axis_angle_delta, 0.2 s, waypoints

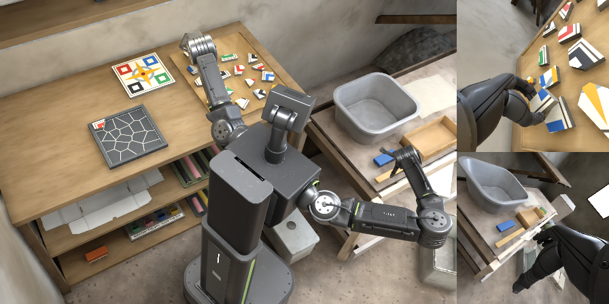R 520 -269 114, 0 0 -100, 100 0 0, 81, tips 13 -10 103, 18 89 104, 3 90 105, -11 90 102, -24 88 86. L 401 716 68, -3 26 -96, -99 -13 -1, 30, tips 13 -17 104, 20 -59 105, 6 -60 105, -8 -35 47, -18 -35 42. Base. Camera -684 -430 1492, 46 38 -80, 70 -71 6

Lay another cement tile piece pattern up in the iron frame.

right position: 0.1 0.0 -0.1; rotation: 0.45 -0.89 -0.01 0.4; thumb: 0.0 0.0 0.0; ring: 0.0 0.0 0.0
left position: -9.2 -2.0 0.0; rotation: 0.00 0.01 1.00 36.5; gripper: 1.6; thumb: 0.1 -1.5 -0.3; index: -0.1 0.8 -0.2; middle: 0.0 0.8 -0.2; ring: 0.0 0.1 0.1; little: 0.1 0.1 0.1
base: 0.0 0.0 0.0
